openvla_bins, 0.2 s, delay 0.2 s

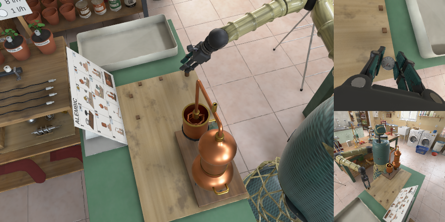R 95 -225 1355, -54 37 76, 13 -85 51, 32. Camera 1903, -6 -52 -85

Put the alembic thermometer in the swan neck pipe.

133 131 95 128 128 128 52
